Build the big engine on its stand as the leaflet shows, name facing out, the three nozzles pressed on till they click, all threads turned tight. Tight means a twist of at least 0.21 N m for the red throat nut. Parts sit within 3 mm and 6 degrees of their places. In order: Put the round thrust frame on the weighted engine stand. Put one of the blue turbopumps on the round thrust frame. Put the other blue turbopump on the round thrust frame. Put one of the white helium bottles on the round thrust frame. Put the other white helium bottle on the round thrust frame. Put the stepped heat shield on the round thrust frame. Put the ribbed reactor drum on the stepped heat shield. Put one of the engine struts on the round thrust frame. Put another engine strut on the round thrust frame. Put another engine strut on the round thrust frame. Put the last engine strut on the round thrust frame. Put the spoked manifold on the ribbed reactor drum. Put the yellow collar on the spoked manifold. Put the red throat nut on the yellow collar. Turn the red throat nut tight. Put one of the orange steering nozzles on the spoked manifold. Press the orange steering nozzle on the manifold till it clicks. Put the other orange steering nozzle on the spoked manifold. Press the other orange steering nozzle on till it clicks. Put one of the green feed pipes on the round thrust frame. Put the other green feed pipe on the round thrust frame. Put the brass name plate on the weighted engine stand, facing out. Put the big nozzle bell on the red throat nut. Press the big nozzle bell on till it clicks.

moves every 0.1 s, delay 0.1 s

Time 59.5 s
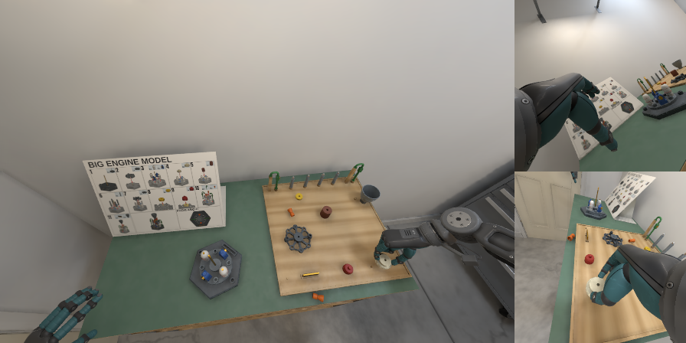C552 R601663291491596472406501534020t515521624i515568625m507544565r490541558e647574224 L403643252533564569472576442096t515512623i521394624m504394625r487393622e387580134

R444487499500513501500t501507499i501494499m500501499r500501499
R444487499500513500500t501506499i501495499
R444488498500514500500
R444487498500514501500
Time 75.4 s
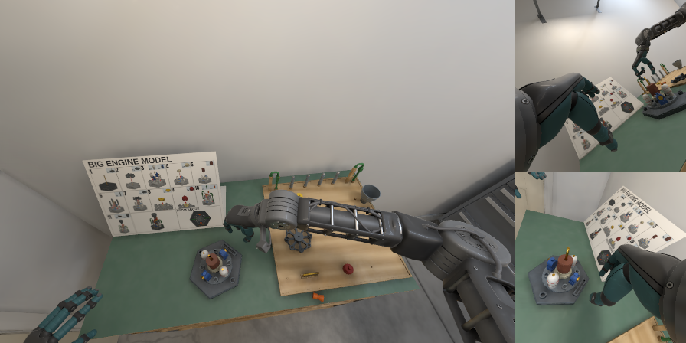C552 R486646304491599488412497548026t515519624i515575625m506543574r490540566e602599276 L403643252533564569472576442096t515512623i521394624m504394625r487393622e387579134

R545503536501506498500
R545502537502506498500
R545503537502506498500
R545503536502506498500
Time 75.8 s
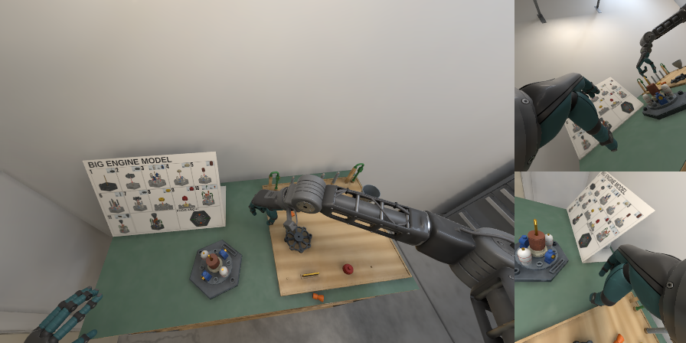C552 R507647320492599492418498557026t515519624i515575625m506543574r490540566e612596271 L403643252533564569472576442096t515512623i521394624m504394625r487393622e387579134

R545502536502507499500
R545502537502507498500e512492493
R545502537502506498500e509492495
R544502537502506498500e507494496
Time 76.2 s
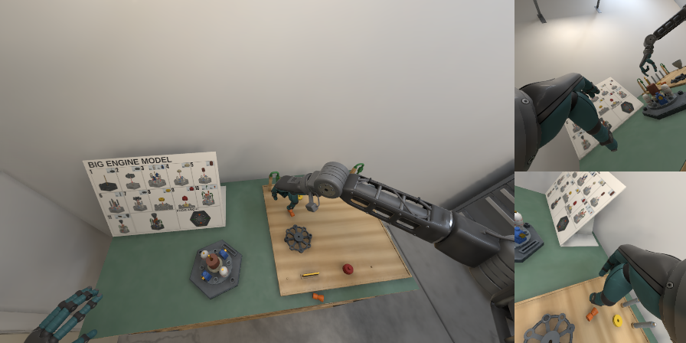C552 R526648335493600495424498564026t515519624i515575625m506543574r490540566e618594267 L403643252533564569472576442096t515512623i521394624m504394625r487393622e387580134

R545503536501507498500e505496497
R545503536501507498500
R545501537502506498500
R545502537502506498500
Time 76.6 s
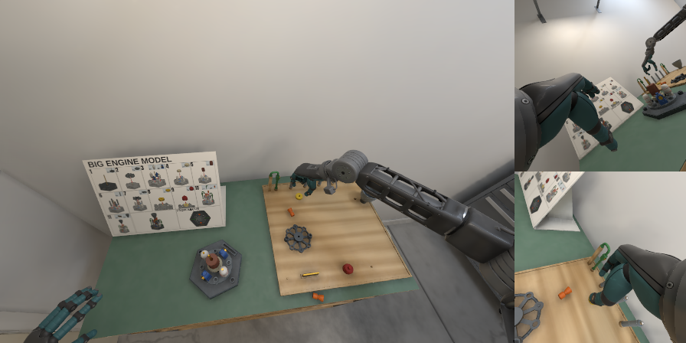C552 R544649350496600497429499571026t515519624i515575625m506543574r490540566e620592266 L403643252533564569472576442096t515512623i521394624m504394625r487393622e387579134

R545503536502507498500
R543504535501506498500
R538504532501506498500
R528504524501504498500
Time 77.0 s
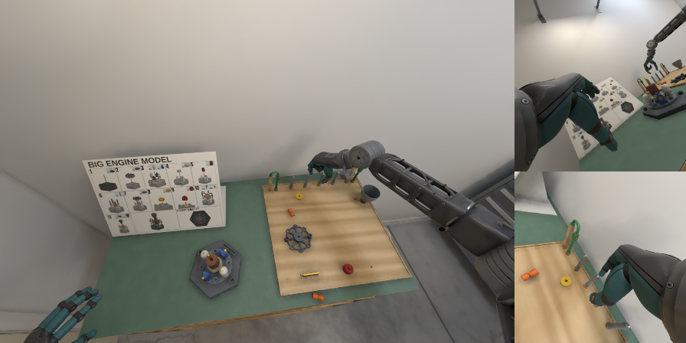C552 R562650365498600499436499577026t515519624i515575625m506543574r490540566e619592268 L403643252533565569472576442096t515512623i521394624m504394625r487393622e387579134

R517504514501503499500
R508502506501501499500
hold
hold
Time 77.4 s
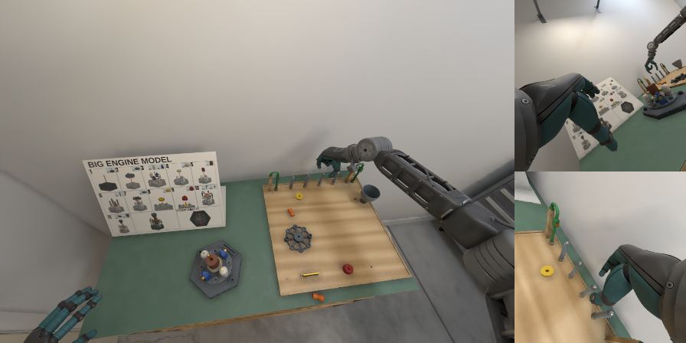C552 R570652372499600500439500579026t515519624i515575625m506543574r490540566e616593270 L403643252533564569472576442096t515512623i521394624m504394625r487393622e387579134

hold
hold
R500508500t499505500i500495500
R499515500500501500500e498502501
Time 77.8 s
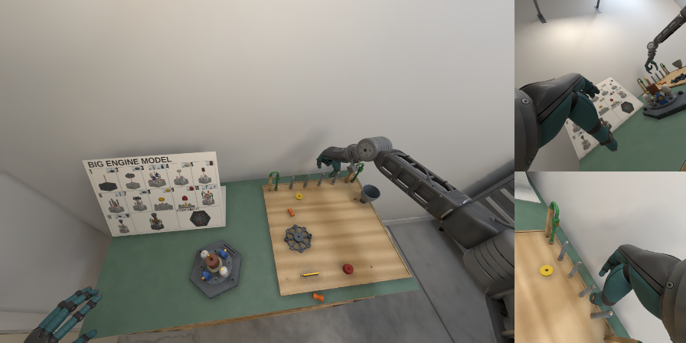C552 R570652372500600501439499579025t515519624i515575625m506543574r490540566e616593270 L403643252533564569472576442096t515512623i521394624m504394625r487393622e387579134

R499520500t500505500i501494500
R499516500t500504500i500494500
R500513500t500504500i500494500
R500508500t500504500i500494500
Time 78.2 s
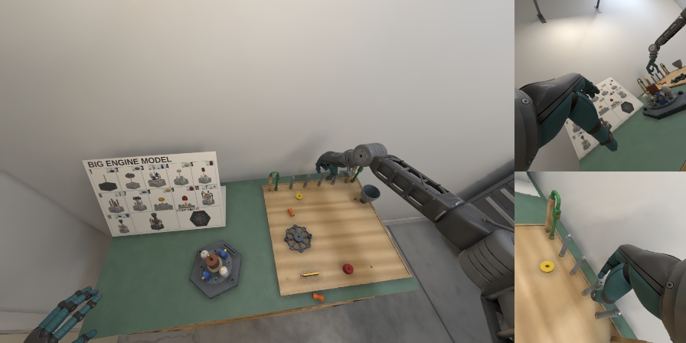C552 R570658372500600501440499580015t515525624i515568626m506543574r490540566e615594270 L403643252533564569472576442096t515512623i521394624m504394625r487393622e387579134

R501504500t500504500i500494500
R500501500t500505500i500494500
Rt500505500i501494500
Rt500505500i501494500
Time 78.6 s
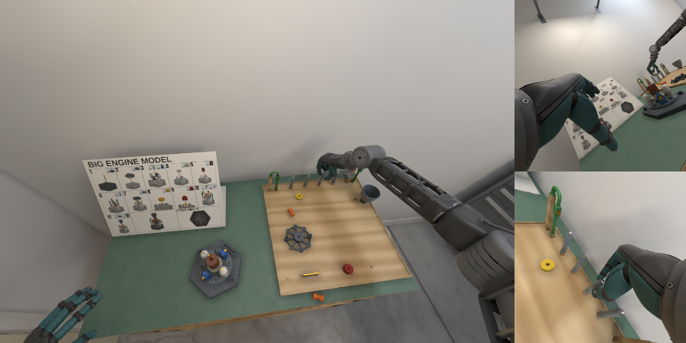C552 R570660372500600501440499580006t515530625i515561626m506544574r490540566e614595270 L403643252533564569472576442096t515512623i521394624m504394625r487393622e387579134

Rt500505500i501494500
Rt500501499i500497499
Rt501505498i501494497m500500499r500500499
Rt501510497i502490496m500500497r500500497
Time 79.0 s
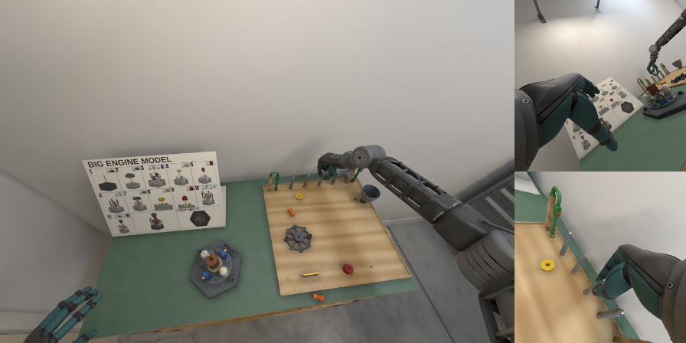C552 R570660372500600501440499580003t515532625i516557626m506544574r490540566e614595270 L403643252533564569472576442096t515512623i521394624m504394625r487393622e387579134

R500498500t501511497
R500496500t501511497m500500497r500500497
R498489499i501490497m500500497r500500497
R495481496500499500500i501490496m500500497
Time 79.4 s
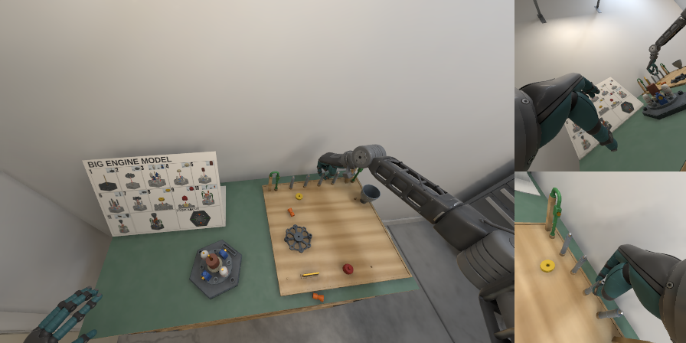C552 R570659372500600501440499580001t515534624i517557626m506544570r490540562e614595270 L403643252533564569472576442096t515512623i521394624m504394625r487393622e387579134

R486475490500498500500m500500497r500500497
R474475482500496500500
R462480474500495500500m500500497r500501497
R456487469500494500500
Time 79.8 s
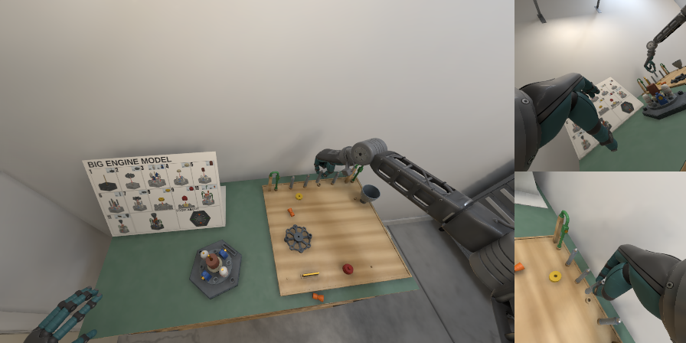C552 R563650367500600501437499578001t515534624i516556625m506544567r490540559e618592269 L403643252533564569472576442096t515512623i521394624m504394625r487393622e387579134

R454492467500493500500t501511497i501489497m500500497e503495499
R453494467499493500500r500501499
R452494467499493500500i502489496m500501498
R451495467500493500500t502511497r500501499
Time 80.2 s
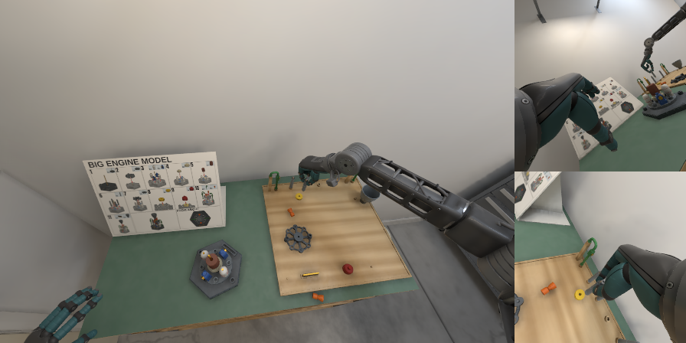C552 R544646354500600501430500572001t515534624i516556626m506544564r490542556e619591268 L403643252533564569472576442096t515512623i521394624m504394625r487393622e387579134

R452495466500493500500
R453495467500493501500
R453495467499493501500e487501510
R453495467499493500500
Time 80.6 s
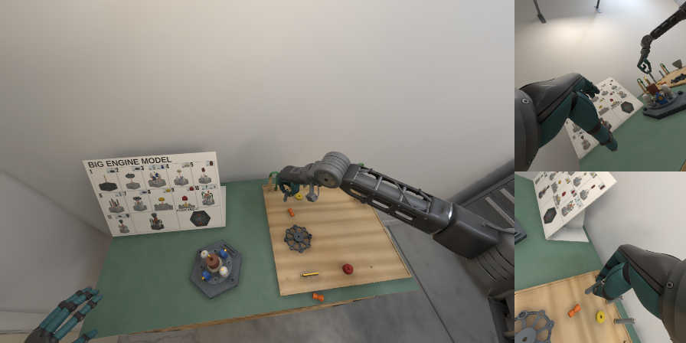C552 R525644340500600501423499564002t515534624i517556625m506545563r490543556e616592270 L403643252533564569472576442096t515512623i521394624m504394625r487393622e387580134

R452494467500494500500
R452495467500494500500
R452495466500493500500
R452494467500493500500e475502514
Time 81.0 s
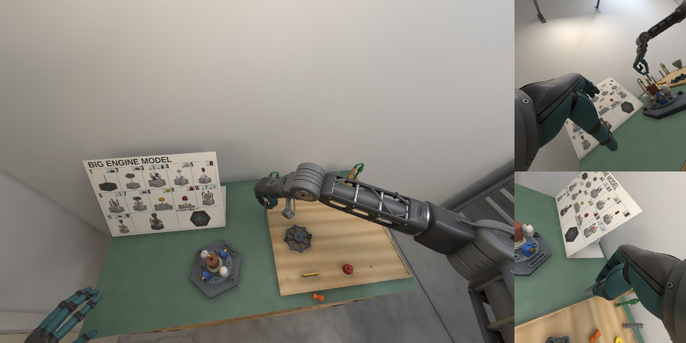C552 R506642327500600501418500557002t515534624i517556625m506545563r490543556e609593274 L403643252533565569472576442096t515512623i521394624m504394625r487393622e387580134

R453494467500493500500
R453494467500493500500
R453495467500493500500
R452495467500494501500
